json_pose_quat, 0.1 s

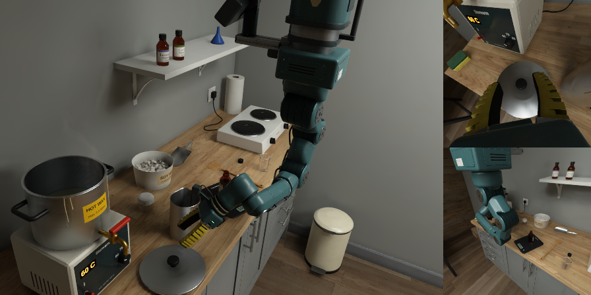R 206 332 144, 56 43 -70, 61 -79 0, 60. Base. Camera -233 1049 890, 38 -80 -47, -89 -46 8
{"arm": {"position": [0.206, 0.332, 0.144], "rotation": [0.124, -0.873, -0.298, -0.365], "gripper": 0.060}, "base": [0.000, 0.000, 0.000]}

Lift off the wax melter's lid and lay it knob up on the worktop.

{"arm": {"position": [0.205, 0.331, 0.151], "rotation": [0.123, -0.874, -0.298, -0.365]}}
